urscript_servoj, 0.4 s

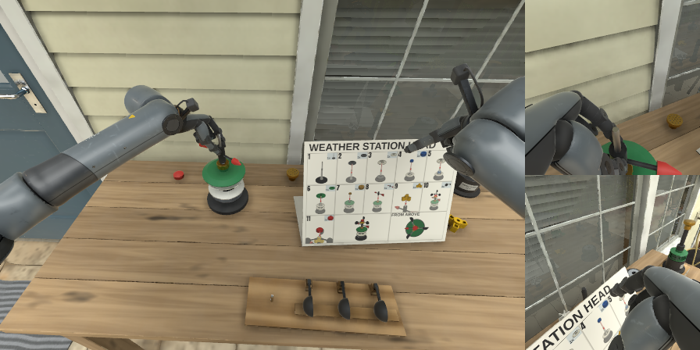R joints 23 68 -13 126 39 -89 115, 595 -324 1082, 46 33 -82, 48 -87 -9, 70, tips 17 -13 122, 29 104 124, 6 44 75, -13 40 67. L joints 46 58 -39 97 70 -57 50, 673 176 981, -8 -48 -87, -100 2 8, 5, tips 17 -32 123, 25 -62 124, 6 -45 64, -14 -43 57. Torso joints 644. Base. Head 5 44. Camera 132 7 1403, 72 6 -69, 8 -100 0
servoj([0.3937, 1.1846, -0.2245, 2.1955, 0.6724, -1.5613, 1.9989]) # right
rq_move(68) # right
set_thumb([0.017, -0.013, 0.122]) # right
set_index([0.029, 0.104, 0.124]) # right
set_middle([0.006, 0.044, 0.075]) # right
set_ring([-0.013, 0.040, 0.067]) # right
servoj([0.7945, 1.0122, -0.6812, 1.6981, 1.2241, -0.9926, 0.8666]) # left
rq_move(241) # left
set_thumb([0.017, -0.032, 0.123]) # left
set_index([0.025, -0.062, 0.124]) # left
set_middle([0.006, -0.045, 0.064]) # left
set_ring([-0.014, -0.043, 0.057]) # left
set_torso([0.644])
set_base([0.000, 0.000, 0.0000])
set_head([0.0809, 0.7647])

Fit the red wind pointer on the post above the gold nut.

rq_move(132) # right
set_thumb([0.017, 0.006, 0.123]) # right
set_index([0.028, 0.091, 0.124]) # right
set_ring([-0.013, 0.041, 0.066]) # right
rq_move(239) # left
set_thumb([0.017, -0.030, 0.123]) # left
set_index([0.025, -0.063, 0.124]) # left
set_ring([-0.013, -0.043, 0.057]) # left
set_base([0.000, 0.000, -0.0003])
